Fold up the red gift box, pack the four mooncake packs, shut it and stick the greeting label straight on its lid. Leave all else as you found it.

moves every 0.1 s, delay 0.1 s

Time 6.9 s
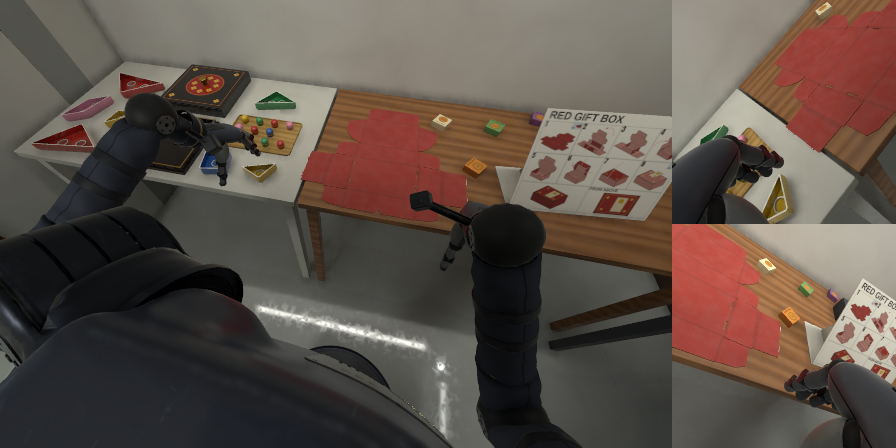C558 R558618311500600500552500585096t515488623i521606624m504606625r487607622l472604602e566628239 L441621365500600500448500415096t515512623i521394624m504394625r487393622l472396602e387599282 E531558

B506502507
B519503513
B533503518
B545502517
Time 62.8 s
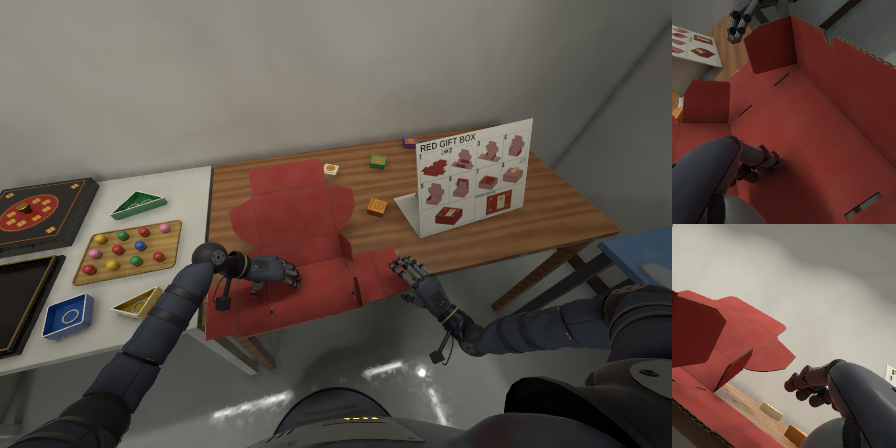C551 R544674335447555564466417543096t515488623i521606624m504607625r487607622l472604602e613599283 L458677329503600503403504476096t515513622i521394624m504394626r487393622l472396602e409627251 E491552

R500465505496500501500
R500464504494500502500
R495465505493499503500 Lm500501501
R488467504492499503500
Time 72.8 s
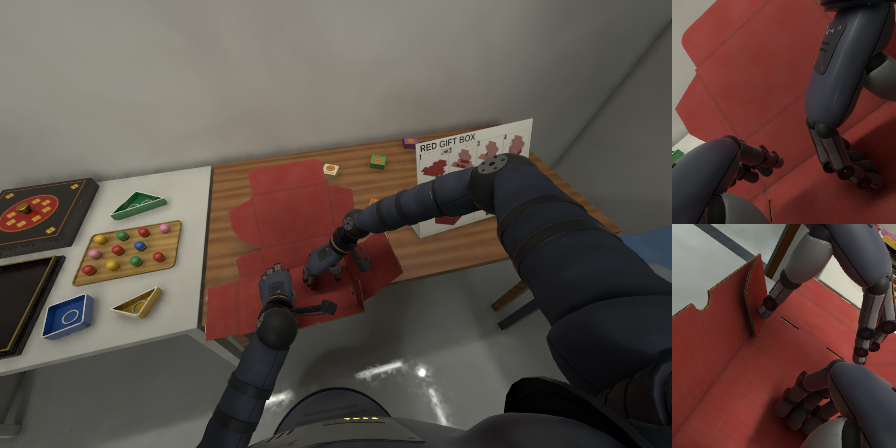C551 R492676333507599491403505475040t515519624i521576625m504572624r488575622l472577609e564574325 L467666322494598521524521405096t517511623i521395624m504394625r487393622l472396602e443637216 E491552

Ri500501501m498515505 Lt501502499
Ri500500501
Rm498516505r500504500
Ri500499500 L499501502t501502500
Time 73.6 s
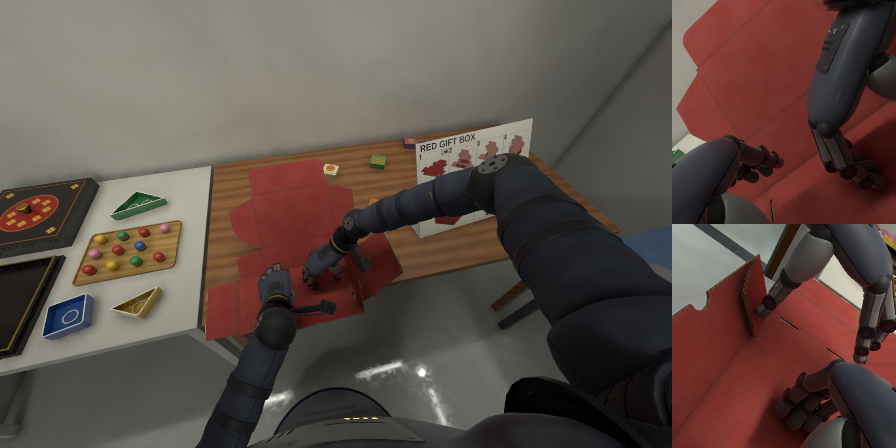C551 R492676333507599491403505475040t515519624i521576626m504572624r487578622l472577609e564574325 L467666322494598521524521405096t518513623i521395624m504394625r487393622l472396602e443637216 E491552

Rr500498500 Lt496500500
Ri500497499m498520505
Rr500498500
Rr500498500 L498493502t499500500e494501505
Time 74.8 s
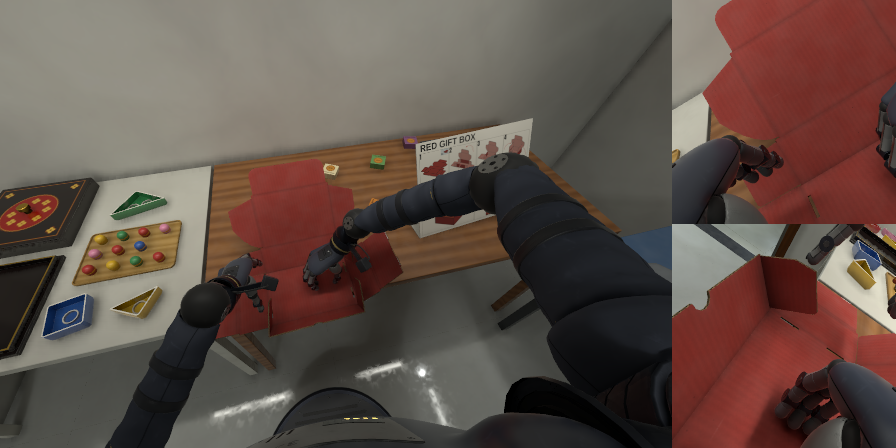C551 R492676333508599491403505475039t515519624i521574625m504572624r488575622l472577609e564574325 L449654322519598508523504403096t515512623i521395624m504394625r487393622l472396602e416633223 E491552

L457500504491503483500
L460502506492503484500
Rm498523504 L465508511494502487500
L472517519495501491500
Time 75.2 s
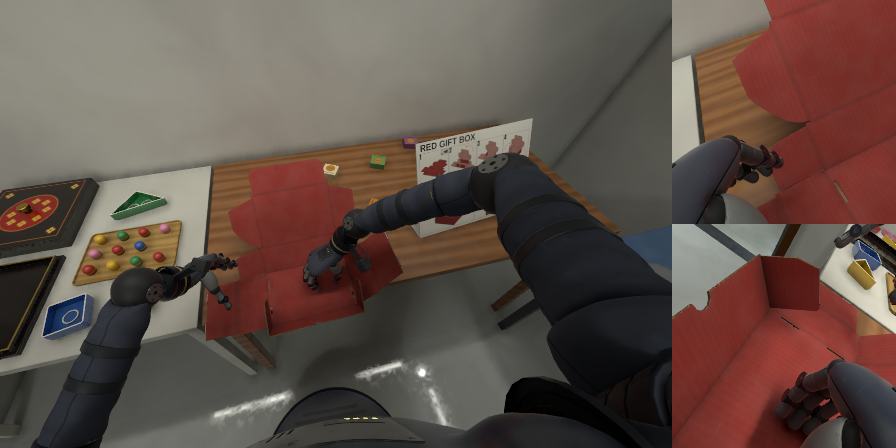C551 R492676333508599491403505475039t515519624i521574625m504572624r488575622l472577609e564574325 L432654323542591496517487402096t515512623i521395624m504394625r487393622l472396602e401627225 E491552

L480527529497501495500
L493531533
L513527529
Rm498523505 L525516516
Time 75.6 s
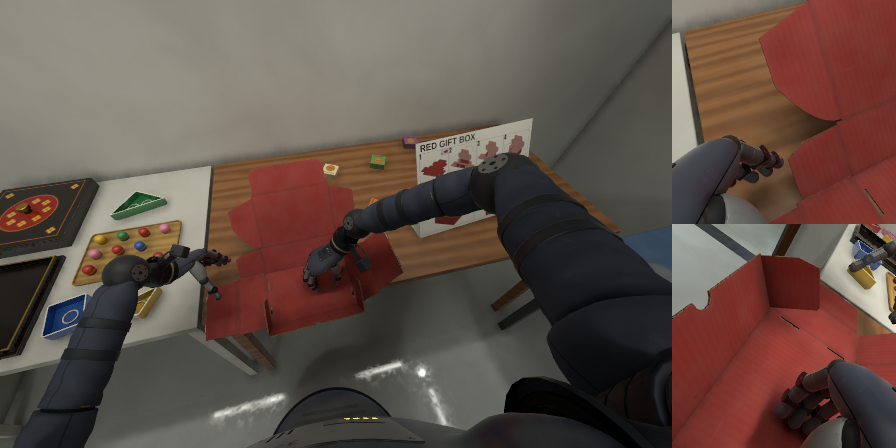C551 R492676333508599491403505475039t515519624i521574625m504573624r488575622l472577609e564574325 L424661331550586491514481403096t515512623i521395624m504394625r487393622l472396602e400626234 E491552

L522502496497500503500
L514492481494502505500
Rm498523505 L513485478491503506500
L516484481489504507500i501502501
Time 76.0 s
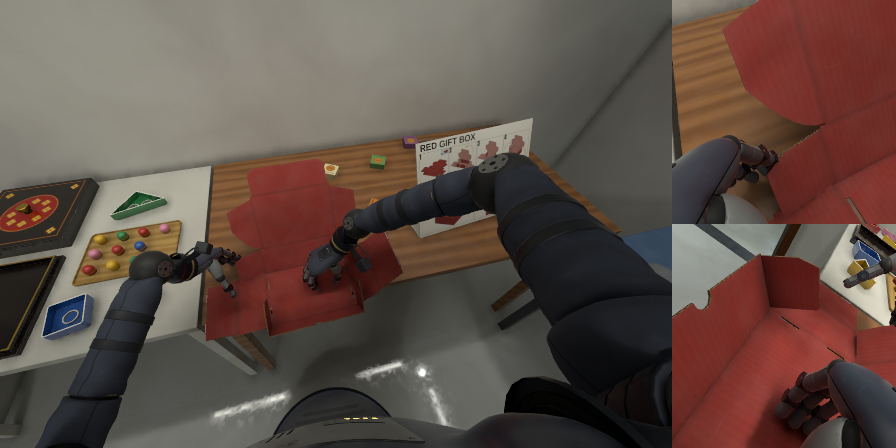C551 R492676333508599491403505475039t515519624i521574625m504573624r488575622l472577609e564574325 L432664332546588487514478403096t515512623i520393624m504394625r487393622l472396602e403627236 E491552

Rr500501500 L521484487491503510500
L527488491493502511500
L532492495494501512500
L534497499497500513500i502502501
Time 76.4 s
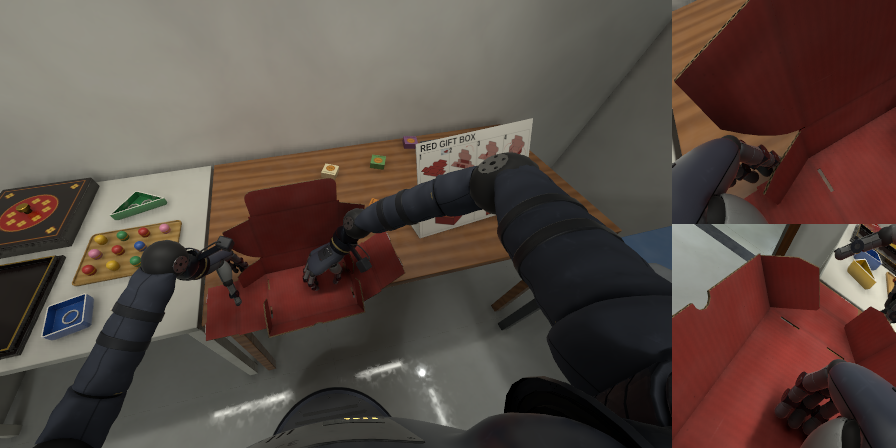C551 R492676333508599491403505475039t515519624i521574625m504573624r488575622l472577609e564574325 L440658325534591475515468406096t515512623i520393624m504394625r487393622l472396602e404627240 E491552

L534504505502500513500
L532511509505500513500
L529517511508500511500
L525520514510500510500i502500500
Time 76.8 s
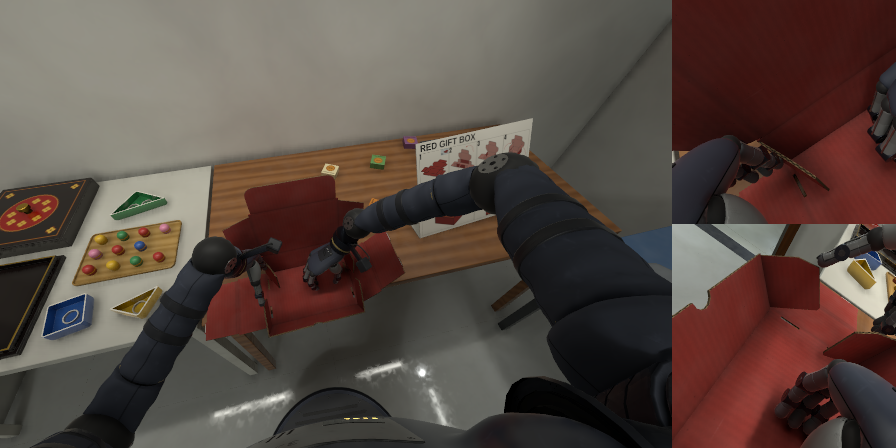C551 R492676333508599491403505475039t515519624i521574625m504573624r488575622l472577609e564574325 L453659325515596476522473406096t515513623i520396625m504394625r487393622l472396602e412630247 E491552

L521525515512500509500t499496501i502499500
L515526513511501508500t496493502
L505520507507501505500t492489504i501498499
Lt491487504
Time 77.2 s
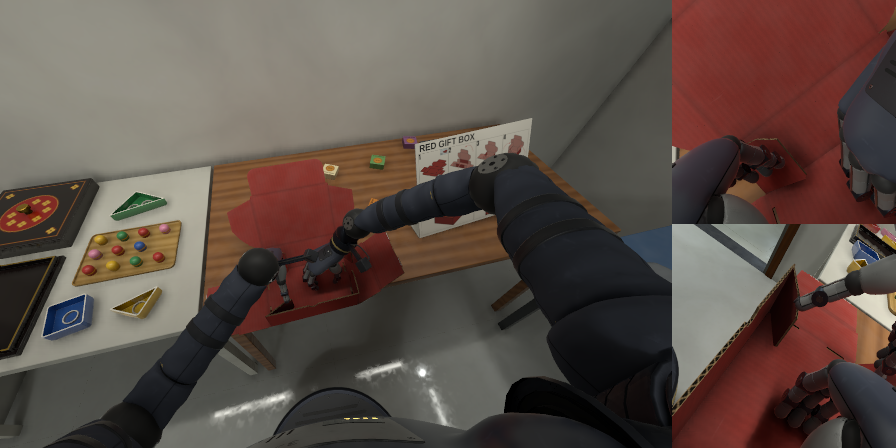C551 R492676333507599491403505475040t515519624i521574625m504574624r488575622l472577609e563574325 L463664332503599490525490404096t522521620i522395625m504394625r487393622l472396602e420632250 E491552

L496514500t491484505i500497499
L495506497t491481506
L493488491t490479506i499495498
L486476488504501499500t491482505i499496499
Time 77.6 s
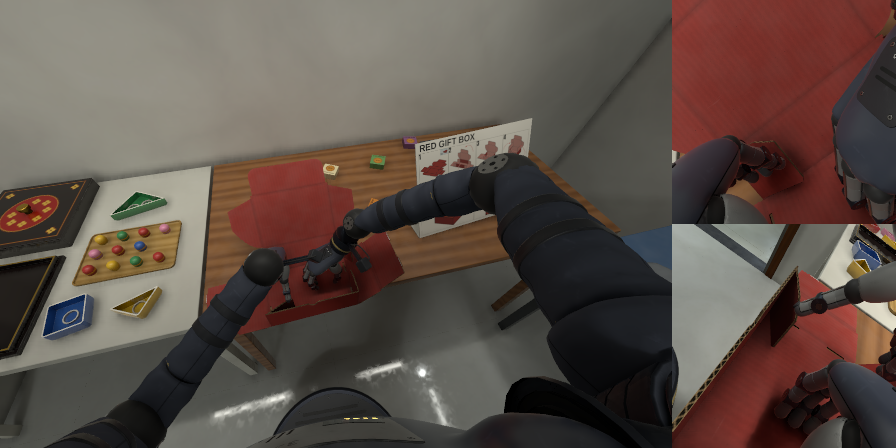C551 R492676333507599491403505475040t515519624i521574625m504574624r488575622l472577609e563574325 L464664333503600491525490404096t519521620i522397625m504394625r487393622l472396602e420632250 E491552

Rm498521504 L477477490505501491500
L470484493505501484500t501503499i500498499
L467489495505501482500t505509498i500501500
Rm498521505 L466490495504500482500t505511498
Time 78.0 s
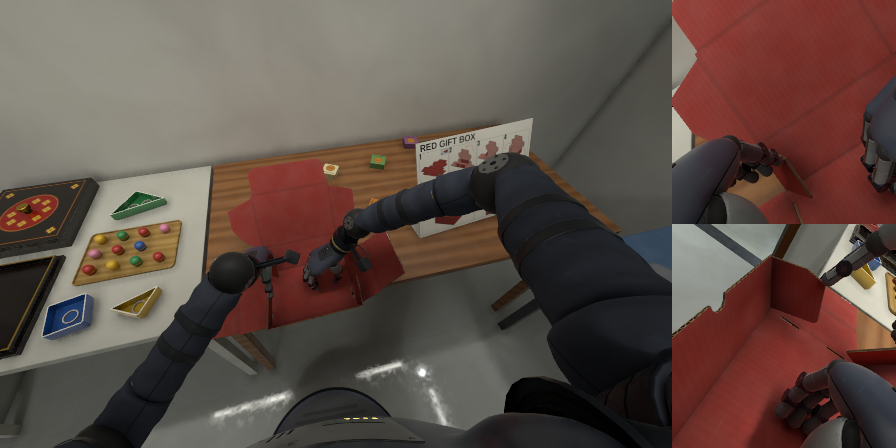C551 R492676333507599491403505475040t515519624i521574625m504574624r488575622l472577609e564574325 L458655328511599495524493403092t509501626i521393624m504394625r487393622l472396602e412631242 E491552

L466490495504500482500e466485468
L467490495504500482500
L467491495504500482500t501501500
Rr500499500 L467492495504500481500
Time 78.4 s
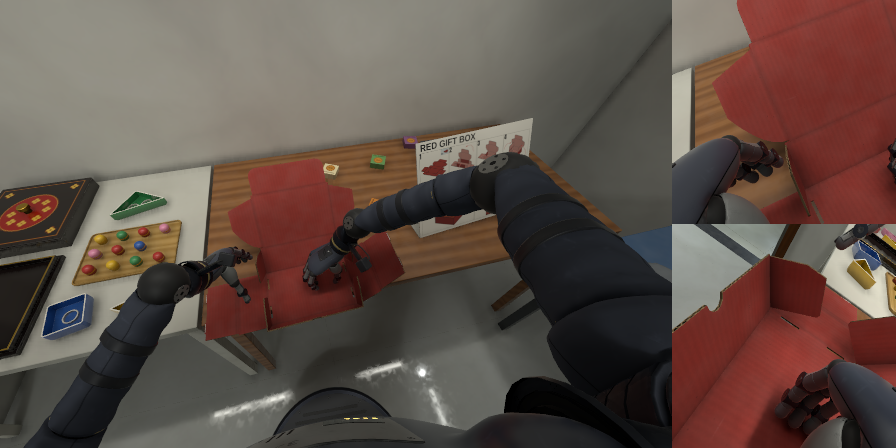C551 R492676333508599491403505475040t515519624i521574625m504573624r488575622l472577609e564574325 L444650325537593502522493403096t514512623i521394624m504394625r487393622l472396602e397625228 E491552

L467492495504500481500
L472493496503500484500
L484496499502500492500
Rm498521505
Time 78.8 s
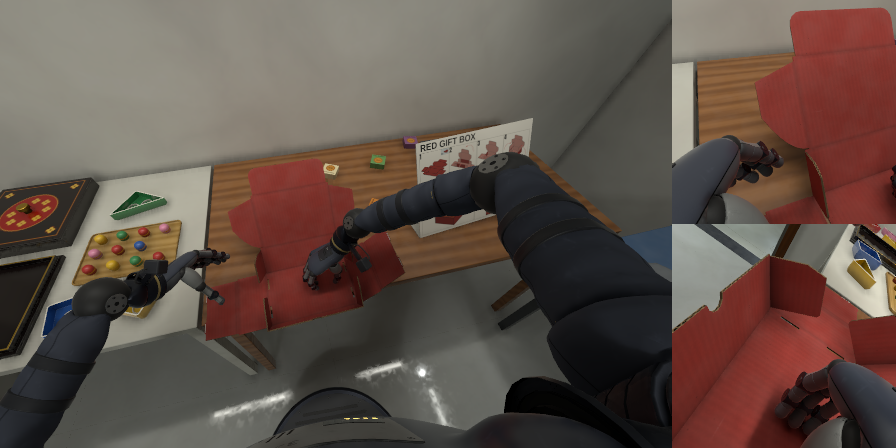C551 R492676333508599491403505475039t515519624i521574625m504573624r488574622l472577609e564574325 L431644322562578507519493402096t515512623i521394624m504394625r487393622l472396602e388616217 E491552

Rr500501500
hold
hold
L499502502
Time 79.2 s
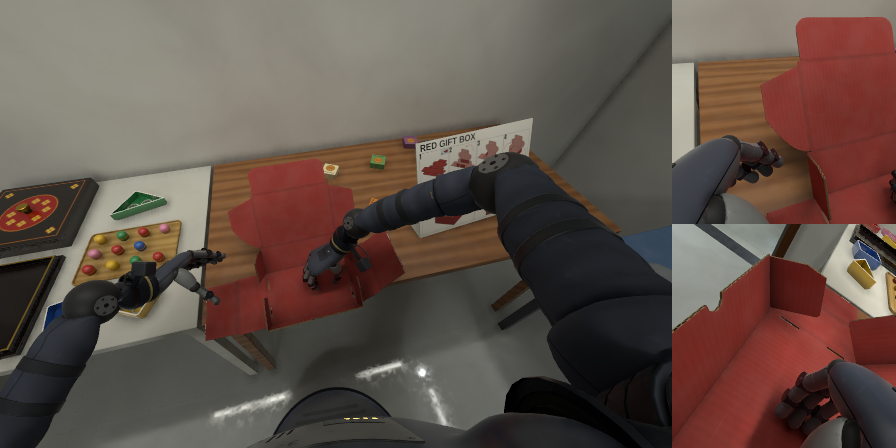C551 R492676333508599491403505475039t515519624i521574625m504573624r488575622l472577609e564573325 L430644322564577508519494402096t515512623i521394624m504394625r487393622l472396602e388616216 E491552

hold
hold
hold
hold
hold
hold
Rm498520505
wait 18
Lt500503499i500496499m500499499
Lt499510496i500488495m500493496r500496498l500498499
Lt499517490i500482488m500488492r500489494l499493495
Rm497519505 Lt500520487i500482487m500481487r500481487l499487490
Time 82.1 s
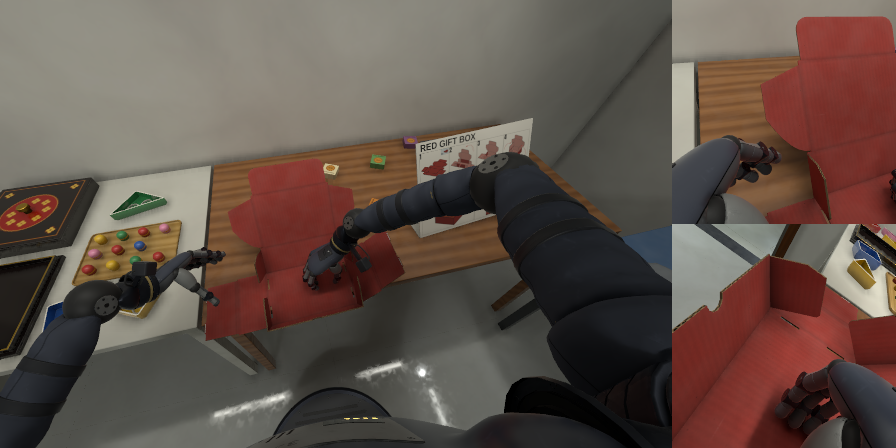C551 R492676333508599491403505475039t515519624i521574625m504573624r488575622l472577609e564574325 L430644322564577508519494402096t515518621i521386621m504390623r487391621l472395602e388616216 E491552

Lt501515488m500486489r500481486l499485487
Lt501508492i500493492m500491492l498486486
Li500497496m500494495r500493494
Lt498501498
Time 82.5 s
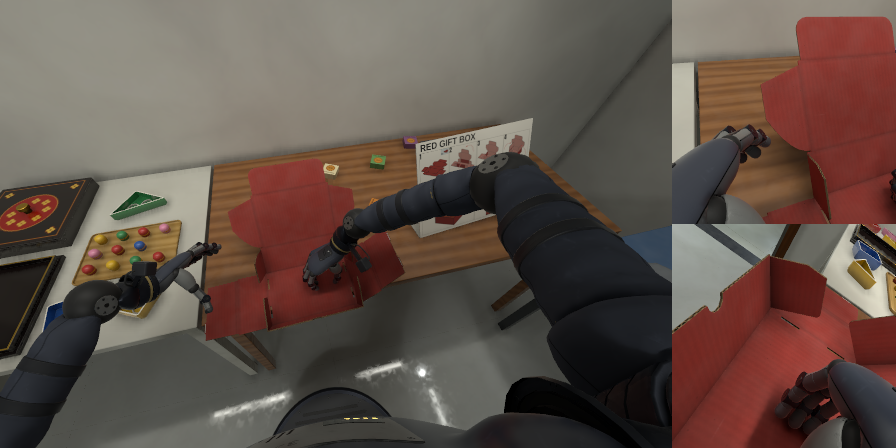C551 R492676333508599491403505475039t515519624i521574625m504573624r488575622l472577609e564574325 L430644322564577508519494402096t515536608i521372608m504374610r487371606l470379588e388616216 E491552

R501509500499501498500t500496500i500504500m498524504r500504500l500504500 L499502503499500499500t500497502i500503503m500502503r500504504l501504504
R503498498502505501500t500488500i500513500m498533502r499513500l500513500 L499505507497497493500t500490508i500512510m500511509r500512510l502505506
R505485495505511505500t500480500i500520500m499541500r500521500l500519497 L499508512494495487500t501492507i500501501m500501500r500506505l501501501
R503475492506514507500t500476500i500521501m500542492r500524500l500520493 L499509514492494485500t500490506i499505502m500502500r500505503l500500499
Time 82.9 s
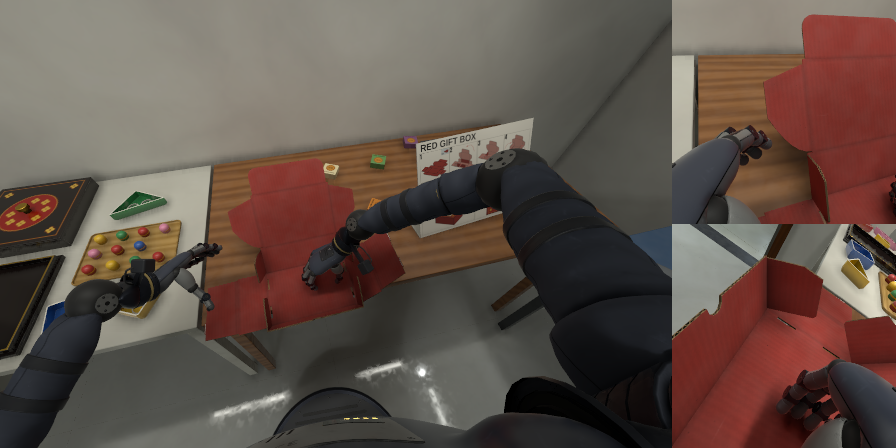C551 R493674332505600493402503480062t515512624i521582625m502596627r487583622l472586610e566572324 L430645323569572507522490403096t515531611i521377613m504377615r487376611l472383593e389616216 E491552

R499469490506514509500t500479499i500520499m502511497r501517500l501511495 L499509513492494485500t500500501i500505503m500504503r500503502l500502501
R488473486505514509500m502495501l500507496 L499510512493493484500t500501500i500504504m500503504
R478478483503515509500m501486504r500505500l499506497 L499510512493493484500t500502499m500503503l500501502
R472481482502515510500l499506497 L498510513493493485500t500499501i500502502m500503502
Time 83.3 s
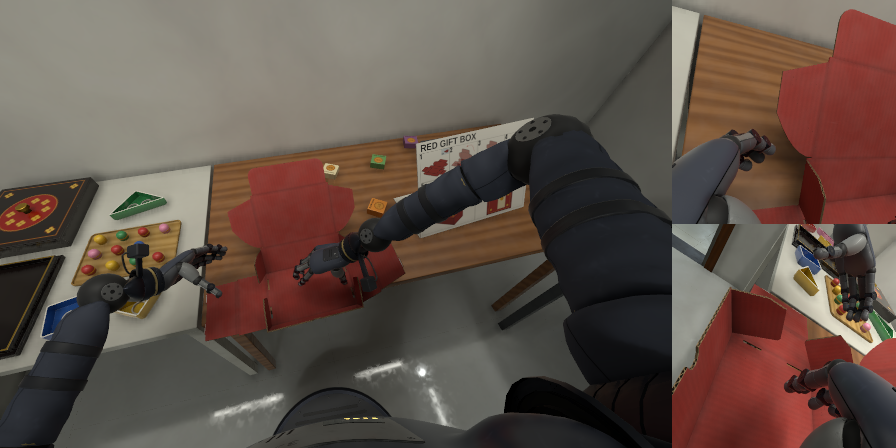C551 R489662327491600502400491501096t515489623i521606624m504613624r488604622l473599605e571559325 L430648329583555507526473407096t515527614i521380615m504379616r487380614l472385593e392620221 E491552

R471481483502515510500e481491502 L499510513493493485500t500497502
R471481483502515510500e486501502 L500510513492493485500t500491504i500507503m500504501
R472481482502515510500m500499500e491510501 L501510512492494484500t500498500i500501500m500500501
R472482481502516509500e497522500 L501510512493494484500
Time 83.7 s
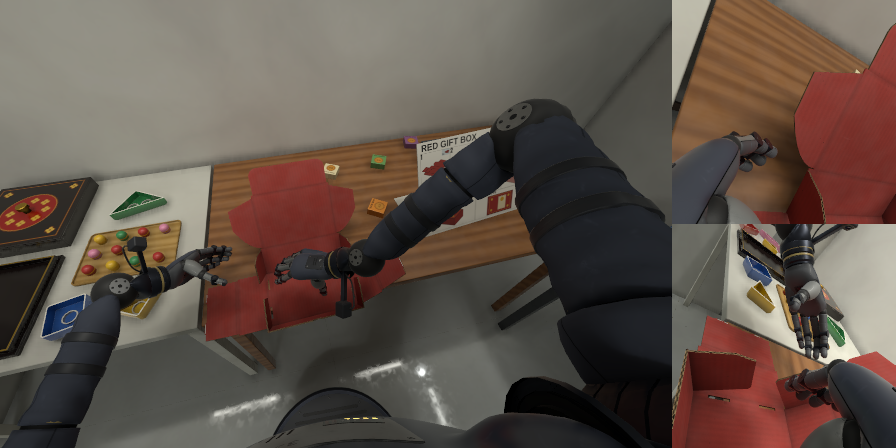C551 R478655321479597507405478520096t515488623i521606624m504607626r487607622l472604602e564555326 L430652333592538510527458413096t515524616i521383617m504382618r487381614l472384593e397624226 E491552

R472482482502516509500e498529499 L503511513493493486500t500503499
R477485484503515509500e499535497 L518513512495495491500
R483489485504515509500e499541494 L536513511498498496500
R492494486505515509500 L548510511
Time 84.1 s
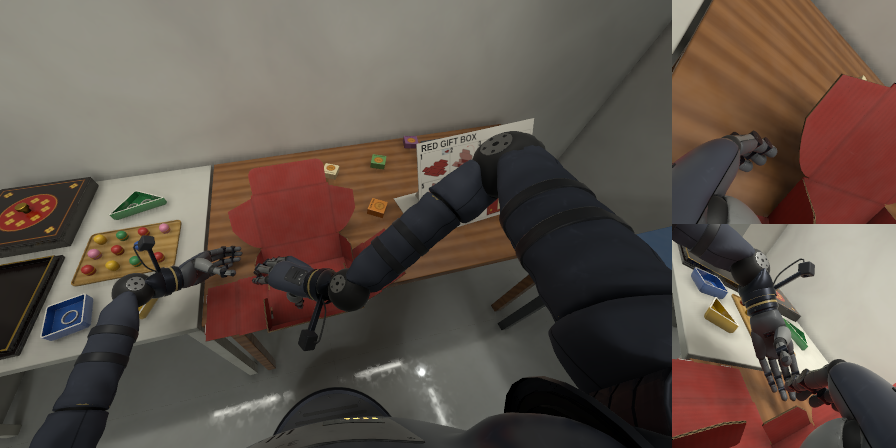C551 R466647313468593518417463543096t515488623i521606624m504606626r487607622l472604602e562566326 L436656339597519515524445420096t515524616i521383617m504381618r487381614l472384593e403627232 E491552

R499498487507515508500 L549506511
R502500488507515508500 L532502508
R501501489507515508500
R500501488507515508500 L500500500
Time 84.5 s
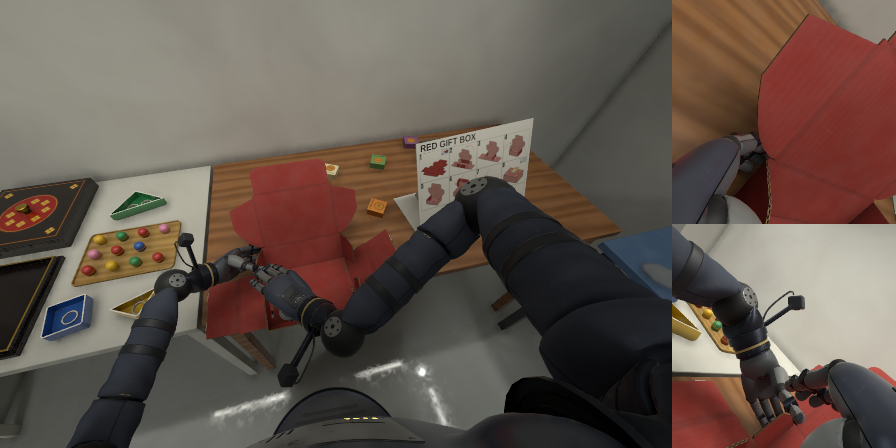C551 R464646308463587532432451554096t515488623i521606624m504606626r487607622l472604602e560583322 L451659343597519515524444420096t515524616i521383616m504381618r487381614l472384593e410631235 E491552

R500501488507515507500e492545477
R501503489507516507500e495548472
R502506490507515507500e495546468
R497519495505510505500e501542466
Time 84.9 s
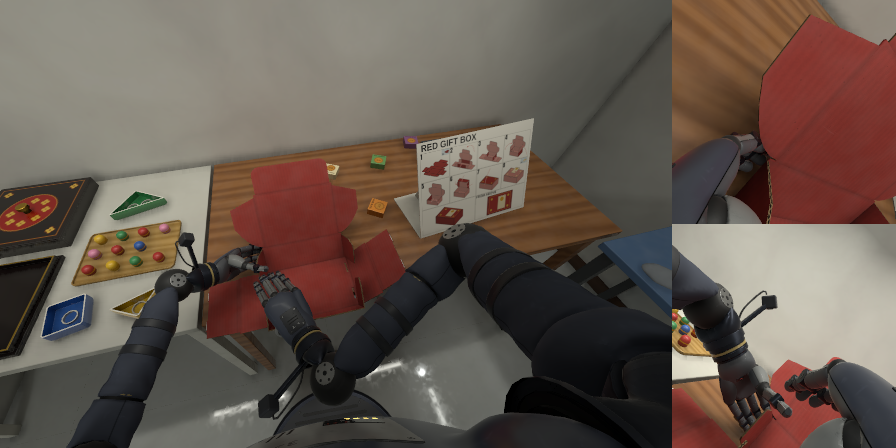C551 R465646304464578551454437563096t515488623i521606624m504606626r487607622l472604602e557602312 L452659343597519515524445420096t515524616i521383616m504381618r487381614l472384593e411631235 E491552

R492534502e507536467
R493526507e507520480 L501500495
R496508509 L503500489
R498498510500500500500 L503500487504500500500
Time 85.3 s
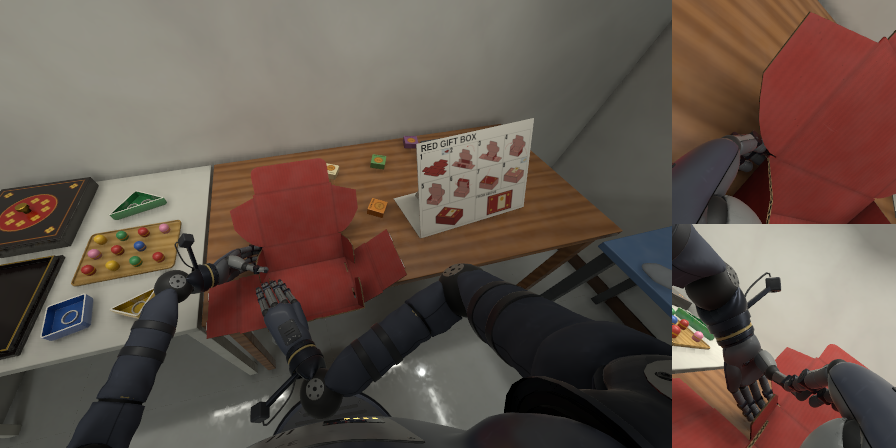C551 R462655305465575556460434564096t515488623i521606624m504606626r487607622l472604602e558616300 L452659342597519515524445420096t515524616i521383616m504381618r487381614l472384593e411631235 E491552

R498498510 L503500488508499501500
R497499511499500499500 L503500490510499501500
R497500511498500499500 L503501491511499500500i500500501
R497500511 L503503492511498500500
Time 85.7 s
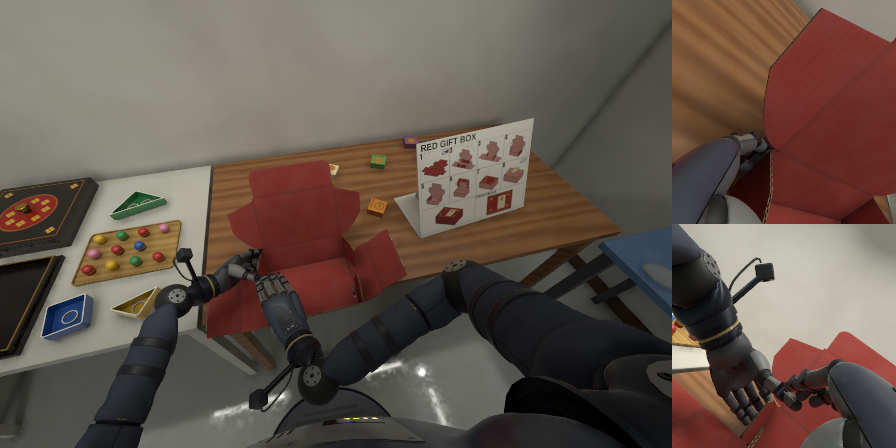C551 R461655309466576555460435565096t515487623i521606624m504606626r487607622l472604602e559615302 L453659337596519519525455415096t515524616i521382616m504381618r487381614l472384593e412632228 E491552

R497501511499500499500 L503504492511498500500
R497501510 L502504492510499500500
R498501508499500500500t500502501e498495505 L502504493508500500500i499502501
R498501507499500500500 L502504495507500500500r500501500
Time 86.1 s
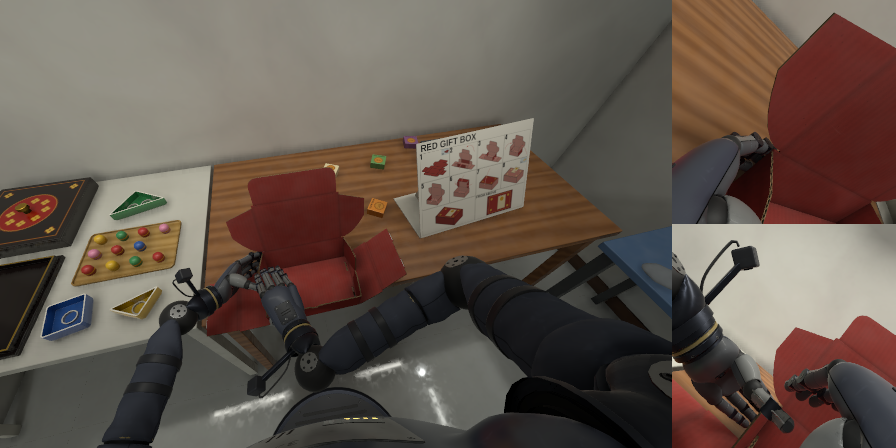C551 R460655314466578553459437566096t515486622i521606624m504606626r487607622l472604602e559613303 L454660334596516523527469409096t515524616i522381617m504381618r488380614l472384593e418634222 E491552

R498501506 L501503497506499500500
R499501504t499503501 L501502498
Rt499504501
Li500502500
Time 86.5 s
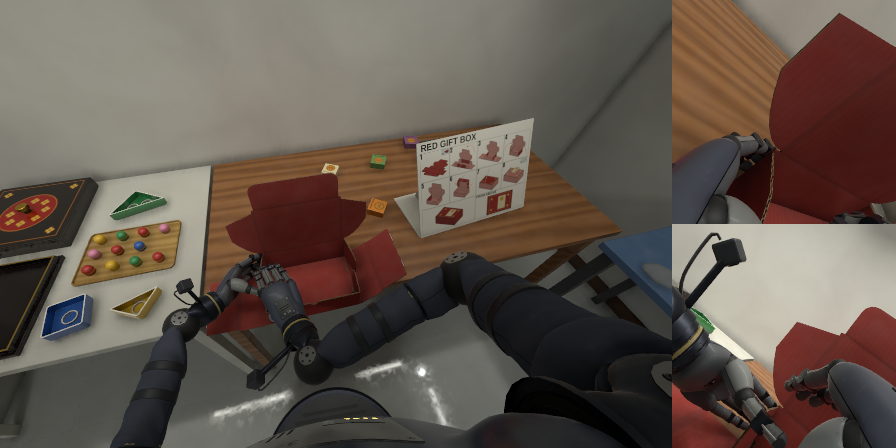C551 R459655315467578552459438567096t516486622i521606624m504606626r487607622l472604602e558612304 L455661333596514525528475407096t515524616i521382617m504381618r488381614l472384593e421635220 E491552

Rt499504501 Lr500501501
Rt499504501
Rt499504501
Rt499504501 Li499500500r500502501
Rt499504501
Rt499504501 L502502498503502500500
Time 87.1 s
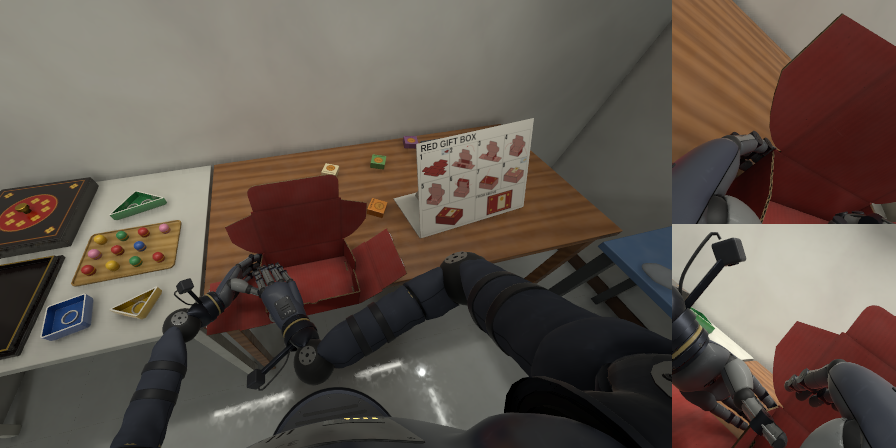C551 R460656315467578553459438566096t515487623i521606624m504606626r487607622l472604602e558612304 L455661333596514525528475407096t515524616i521383617m504381618r488380614l472384593e422635220 E491552

Rt499504501 L505504496506503501500r499502501
Rt499505501 L505504496506503502500
L503503497504501501500r499503501
Rt500505501 L502502498503500501500
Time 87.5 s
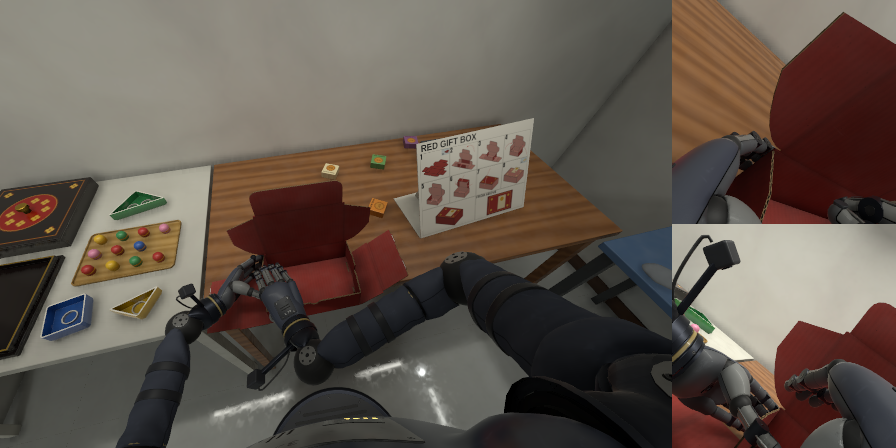C551 R460656315467578553459438566096t515488623i521606624m504606626r487607622l472604602e558612304 L456662332596514523525482405096t515524616i521382617m504381618r488380614l472384593e424635220 E491552

L502502498503500501500
R503500496t500504500 L501502499i501500501
R508499489t500507503i500498501m500498500r500499500l500499501
R522498488499501500500i500490501m500490500r500490500l500493504
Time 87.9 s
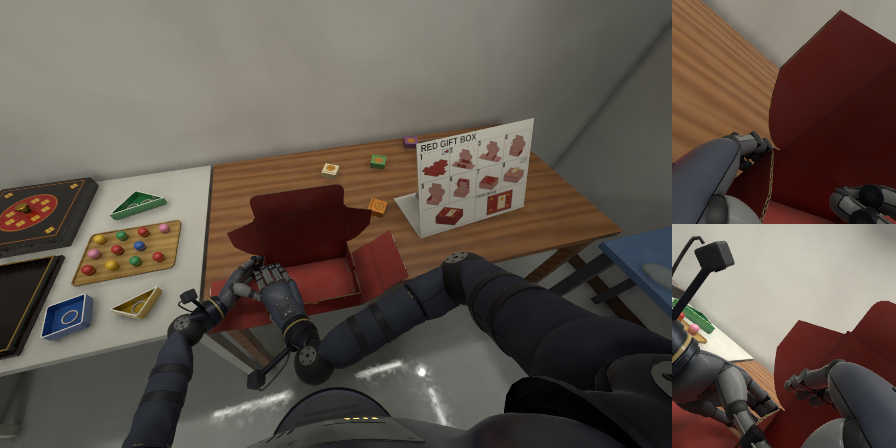C551 R460656315467578553459438566096t515490623i521606624m504606626r487607622l472604602e559612304 L456663331596514524526486404096t516524616i521382617m504381618r487381614l472384593e426636220 E491552

R539497494498502502500t500503501i500488501m500488500r500488500l500492504e534495499
R550497499498503503500t501500500i500487500m500489500r500489500l500492504e543490500 Lt498500500
R552496500498503503500t500498500i500489500m500489500r500489500l501491504e546488497
R551496501498503503500i500489500m500488500r500489500l501492503e547486495 Lt497499500i500500499
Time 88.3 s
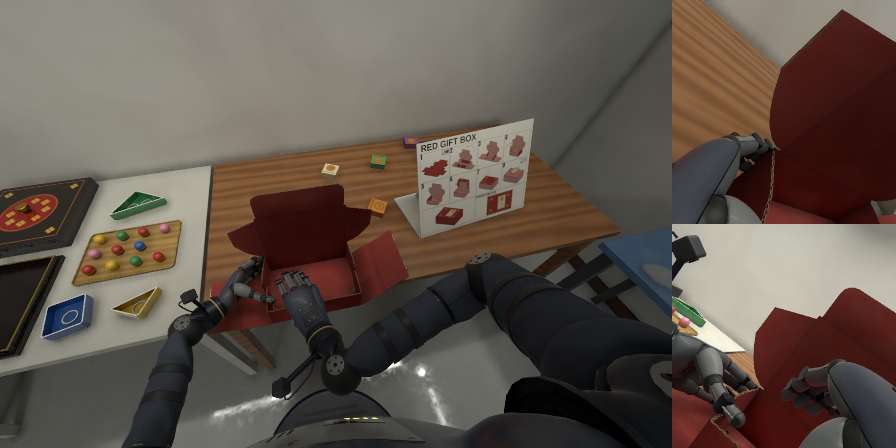C551 R472655312466578552461438568085t515495625i521595625m504596626r488596622l472597606e572611303 L457663331596514524526486404096t517525616i521382617m504381618r487381614l472384593e426636220 E491552

R550496503498503503500i500495500m500490500r500490500l500491502e547482493
R549496507498503503500t500499500i500496500m500495500r500496500e547478492
R549495511498502503500t500506501i500497500m500500499r500498500e546474490 Lt497499500
R549495512499502503500t500499500i500499500m500499500l500501500e546471488
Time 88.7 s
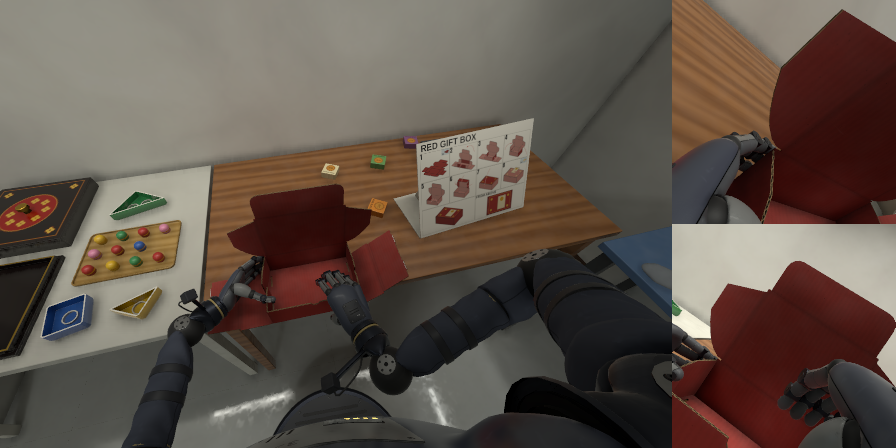C551 R497652313465578551468439572075t515493625i521584625m504583626r488584622l472585610e592603300 L456663331596514524526486404096t516524616i521382616m504381618r487382614l472384593e426636220 E491552

R549495512499502503500t500507500l501500500e544469484 Lt496500500
R549496513498502503500t500509499m500499500l500499500e542467480 Lr500501501
R549495513498502503500t500509499e541468474
R549495512498502504500t500508499e540470466
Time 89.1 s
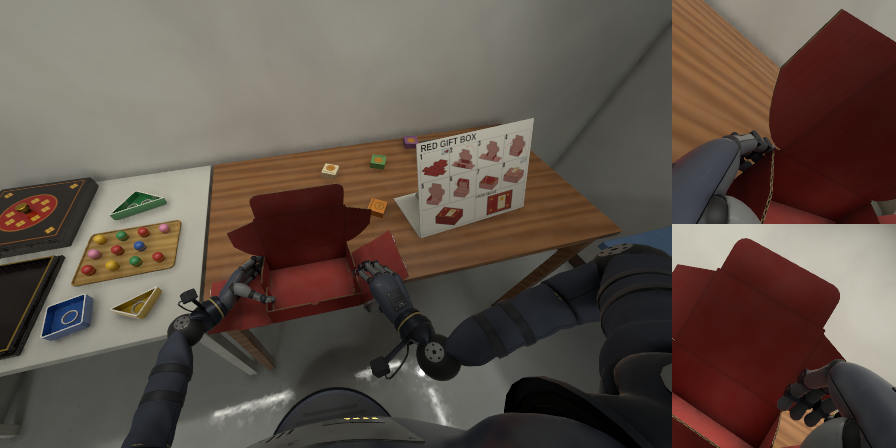C551 R515650318463578551472439574070t515497625i521583625m504582626r488583622l473586610e611589293 L456663331596514524526486404096t516524616i521382616m504381618r487382614l472384593e425635220 E491552

R549495512498502504500t500503500i500497500m500499500
R549498514497502503500t501517499i500490499m500495499 Lt496499500
R547502517496503502500t500505500i501500500m500501500
R543508520494504500500i500503500m500501500
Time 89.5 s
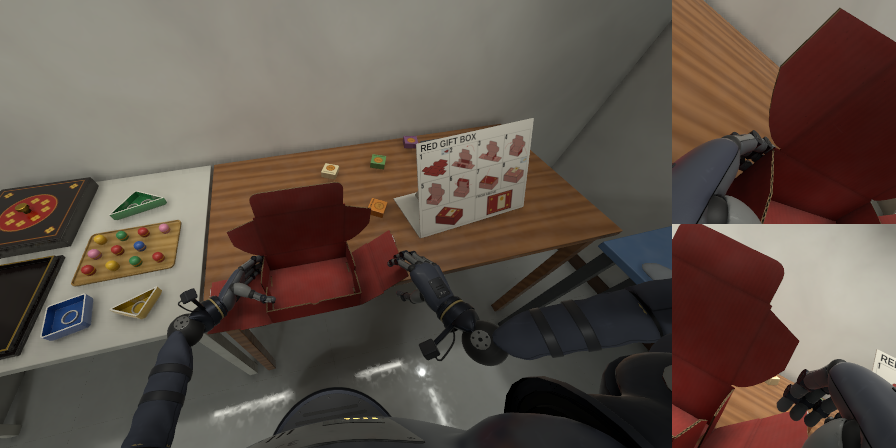C551 R539648324460578549478440577056t515509624i521579625m504581625r488583622l472584609e626576279 L456663331596514524526485404096t515524616i521382616m504381618r487381615l472384593e425636220 E491552

R537515522491504499500
R523524521488505496500m500501500 Lr500502500
R508533519487505493500e490506520
R498526513490503494500
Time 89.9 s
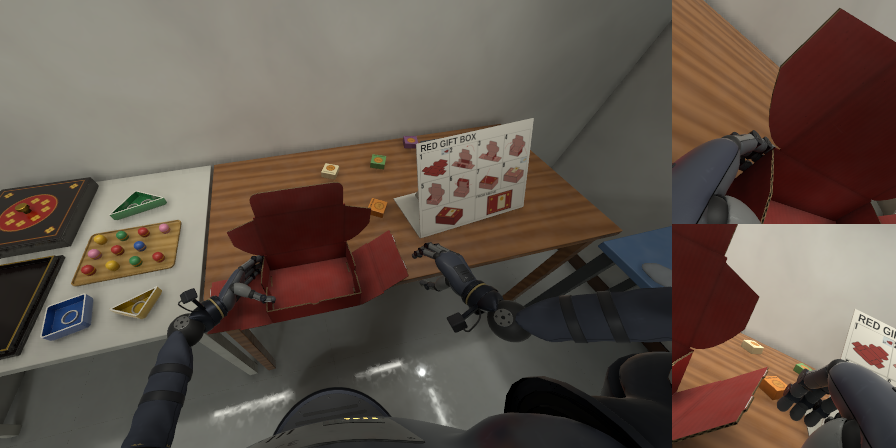C551 R554655332464584540482451586055t515512624i521582625m504582625r488583622l472584609e629571274 L456663331596514524526485404096t515524616i521382616m504381618r487381614l472384593e425636220 E491552

R498511505
hold
Lr500501501
R499500500 Lt496500500
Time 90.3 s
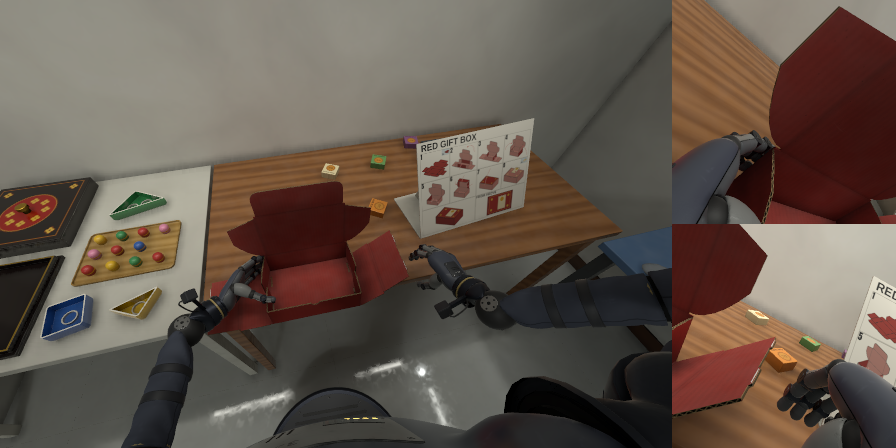C552 R555663335469589533482460590056t515512624i521582625m504582625r488583622l472584609e627573279 L456663331596514523526485404096t515524616i521382616m504381618r488382614l472384593e426635219 E491552

Li500501501
hold
hold
hold
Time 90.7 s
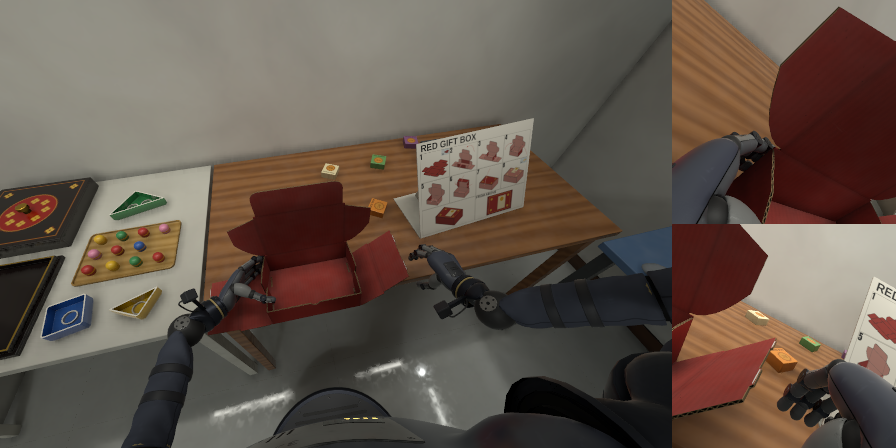C551 R554663335470589534482460590056t515512624i521582625m504582625r488583622l472584609e627573280 L456663331596514524526485404096t515524616i521382616m504381618r488382614l472384593e425636220 E491552

hold
L500500500500501500500r500501501
hold
L500499500500500499500i499501500
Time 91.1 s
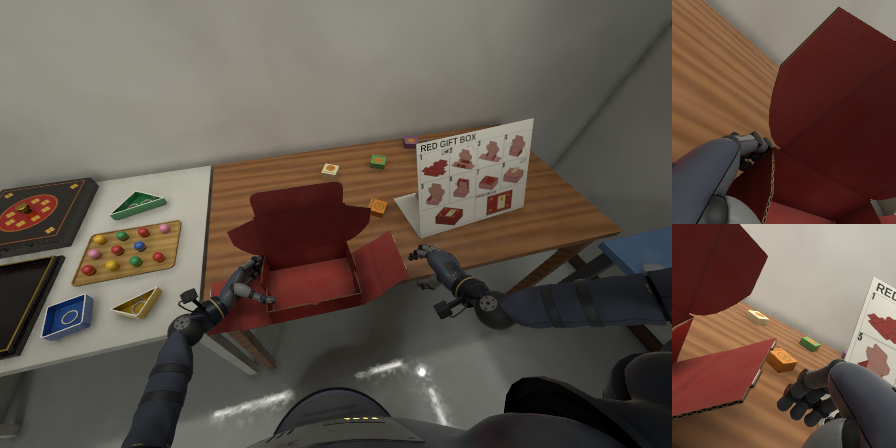C551 R554663335470589534482460590056t515512624i521582625m504582625r488583622l472584609e627573280 L456663331596514523526485404096t515525616i521382617m504381618r488381614l472384593e425635220 E491552

Lt497499500r500501500
hold
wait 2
L500501500501500501500t499500501
Li500500501
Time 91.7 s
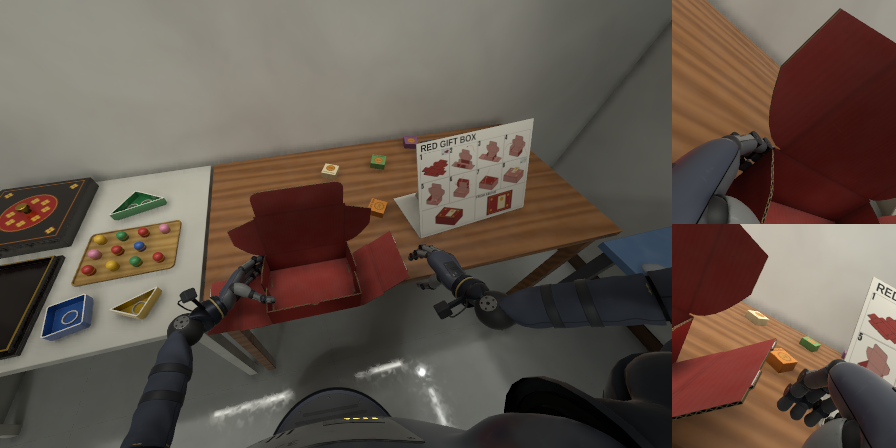C551 R554663335470589534482460590056t515512624i521582625m504582625r488583622l472584609e627573280 L456663331596514523525484404096t514524616i521382617m504381618r487381614l472384593e425635220 E491552

L500501500501500500500
L500500500t499499500
Lt498499500i501501501
hold
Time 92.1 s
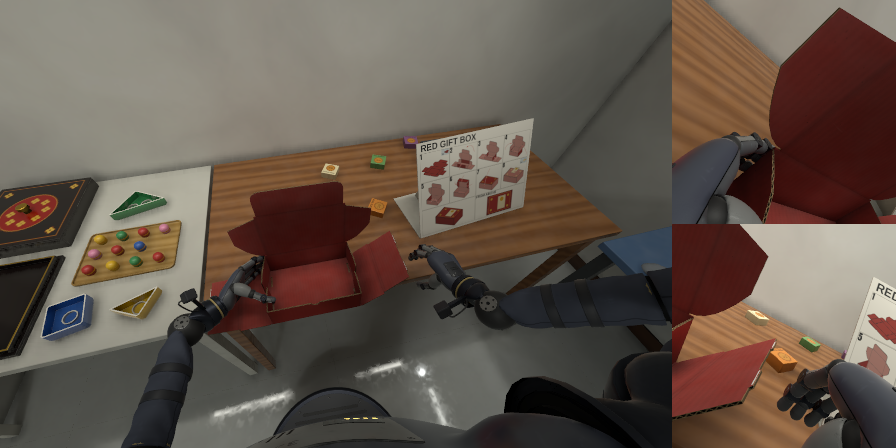C551 R554662335470589534482460590056t515512624i521582625m504582625r488583622l472584609e627573280 L456663331596514523525485404096t515525616i521381617m504381618r487381614l472384593e425636220 E491552

L500500499500500500500t498499500
Li500502500
L500500500499500500500
hold
L500499500r499500500
